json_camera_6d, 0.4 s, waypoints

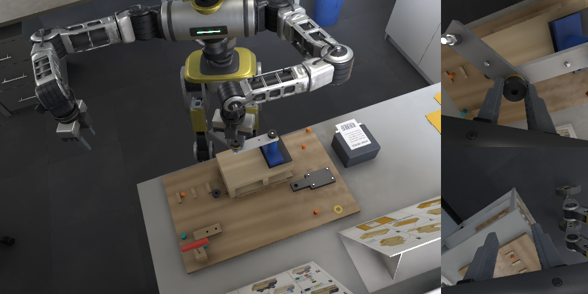R -400 -23 1021, 10 53 84, 3 -85 53, 44. L 46 -17 1025, 9 53 84, 96 17 -21, 28. Base. Camera 1109, -10 -53 -84
{"right": {"position": [-0.400, -0.023, 1.021], "rotation": [-0.994, 0.033, 0.100, 0.026, -0.848, 0.529], "gripper": 0.044}, "left": {"position": [0.046, -0.017, 1.025], "rotation": [0.252, -0.830, 0.498, 0.963, 0.165, -0.212], "gripper": 0.028}, "base": [0.000, 0.000, 0.000]}

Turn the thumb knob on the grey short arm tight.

{"right": {"position": [-0.400, -0.023, 1.021], "rotation": [-0.994, 0.033, 0.101, 0.026, -0.848, 0.529], "gripper": 0.044}, "left": {"position": [0.046, -0.017, 1.026], "rotation": [0.864, -0.465, 0.193, 0.495, 0.710, -0.501], "gripper": 0.038}, "base": [0.000, 0.000, 0.000]}
